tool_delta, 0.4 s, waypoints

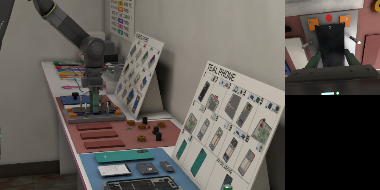R -175 457 1728, 0 100 0, 25 0 -97, 72. Base. Camera 498, 0 23 97, 100 -1 0

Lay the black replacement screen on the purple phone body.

R500500498500500500515 B500500500
